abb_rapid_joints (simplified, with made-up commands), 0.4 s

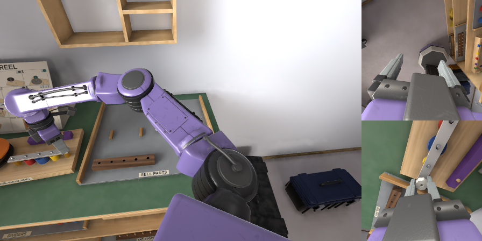R joints 104 32 64 62 -42 -96 -14, 635 -260 882, 0 0 -100, 93 -36 0, 29. L joints 165 -12 -11 120 35 -57 -5, 428 276 949, 0 0 -100, 0 -100 0, 94. Torso joints 674. Base. Head -67 44. Camera 82 -75 1393, 28 -66 -70, -92 -39 0
T_ROB_R: MoveAbsJ [103.9,32.0,64.2,61.9,-41.7,-95.9,-14.2], v10, fine, tool0;
T_ROB_R: g_MoveTo 28.9;
T_ROB_L: MoveAbsJ [165.1,-12.4,-10.8,119.9,34.7,-57.2,-5.3], v10, fine, tool0;
T_ROB_L: g_MoveTo 94.0;
Set_torso [673.6];
Set_base [0.0,0.0,0.0];
Set_head [-66.9,44.2];

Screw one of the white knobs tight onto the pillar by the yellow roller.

T_ROB_R: MoveAbsJ [109.7,29.6,53.0,62.7,-35.0,-89.9,42.4], v150, fine, tool0;
T_ROB_R: g_MoveTo 24.6;
T_ROB_L: MoveAbsJ [165.2,-12.5,-10.8,119.8,34.8,-57.4,-5.2], v10, fine, tool0;
Set_head [-66.8,44.2];
